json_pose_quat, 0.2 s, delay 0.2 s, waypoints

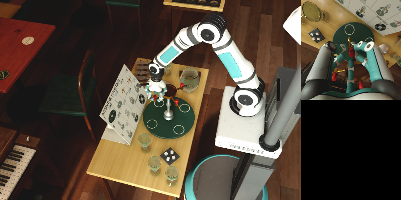R 536 -87 280, 6 2 -100, -40 -92 -4, 36, tips 0 -26 147, 26 -9 147, 15 22 146, -15 21 146, -25 -8 147. Base. Camera 204 952 1609, 21 -59 -78, -96 -27 -5
{"arm": {"position": [0.536, -0.087, 0.280], "rotation": [0.014, -0.979, 0.204, -0.028], "gripper": 0.036, "thumb": [0.000, -0.026, 0.147], "index": [0.026, -0.009, 0.147], "middle": [0.015, 0.022, 0.146], "ring": [-0.015, 0.021, 0.146], "little": [-0.025, -0.008, 0.147]}, "base": [0.000, 0.000, 0.000]}

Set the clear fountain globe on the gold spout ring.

{"arm": {"position": [0.532, -0.109, 0.320], "rotation": [0.014, -0.980, 0.199, -0.028], "gripper": 0.057, "thumb": [0.000, -0.038, 0.147], "index": [0.037, -0.012, 0.147], "middle": [0.023, 0.031, 0.146], "ring": [-0.023, 0.031, 0.146], "little": [-0.037, -0.012, 0.147]}, "base": [0.000, -0.001, 0.000]}
